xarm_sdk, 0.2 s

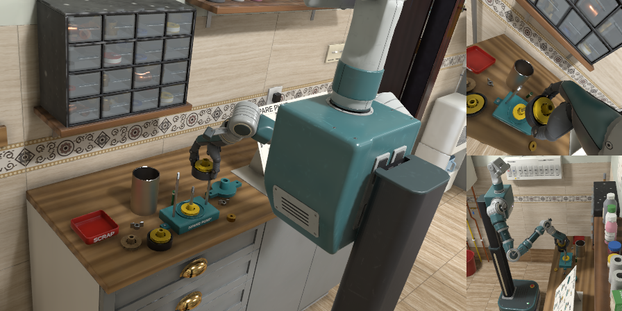R 512 -122 1040, 1 -1 -100, 100 1 1, 64, tips 15 7 124, 24 87 126, 6 87 125, -10 43 56, -22 42 51. Base. Camera -349 691 1721, 60 -65 -47, -66 -73 15
arm.set_servo_cartesian([511.7, -122.4, 1039.7, 179.5, 0.6, 90.4])
arm.set_gripper_position(571)
arm.move_thumb(15.3, 7.4, 124.2)
arm.move_index(23.9, 86.6, 125.5)
arm.move_middle(6.4, 87.1, 125.3)
arm.move_ring(-10.5, 43.0, 55.8)
arm.move_little(-21.9, 41.6, 51.3)
base.move(0.0, 0.0, 0.0)

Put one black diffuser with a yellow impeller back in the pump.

arm.set_servo_cartesian([534.9, -111.1, 1018.9, 179.3, 0.5, 90.4])
arm.set_gripper_position(443)
arm.move_thumb(16.9, 31.3, 121.3)
arm.move_index(22.8, 74.3, 125.2)
arm.move_middle(6.3, 75.3, 123.4)
arm.move_ring(-10.7, 43.3, 55.6)
arm.move_little(-21.2, 40.7, 52.1)
base.move(0.0, -0.1, 0.0)
